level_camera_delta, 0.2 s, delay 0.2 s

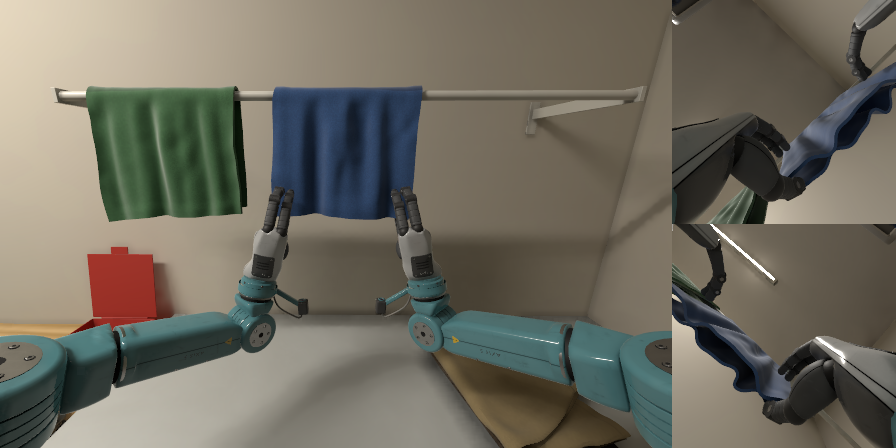R 116 97 493, -12 -63 77, -16 -75 -64, 44, tips 15 18 124, 21 76 125, 4 77 126. L -92 97 489, 14 -63 76, -15 75 65, 44, tips 15 -17 124, 21 -76 126, 4 -77 126. Base. Head 0 15. Camera 1347, 0 26 97, 100 0 0

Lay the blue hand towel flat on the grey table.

R501485492500500500501t500500500i500500500m500500500 L500486493500501500500t500500500i500500500m500500499 B500500500
